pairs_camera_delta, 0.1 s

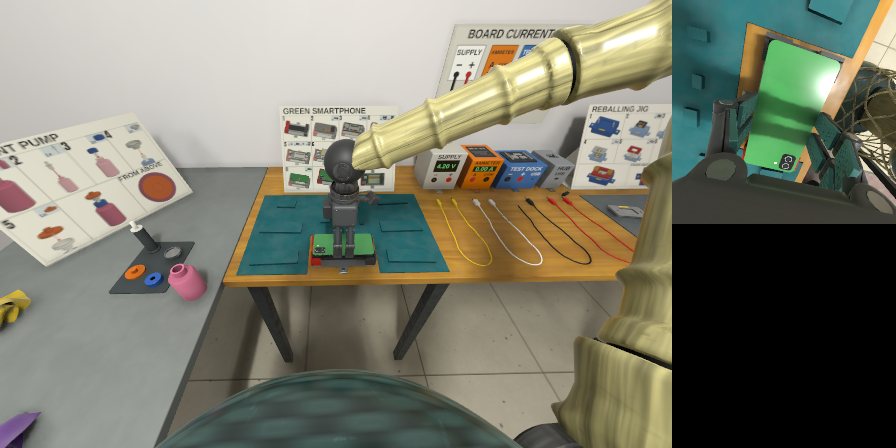R 19 46 604, 0 73 68, 1 68 -73, 75. Head -3 43. Camera 1320, 0 -73 -68

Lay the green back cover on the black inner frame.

position x=-1 y=+2 z=+2 grip=-6
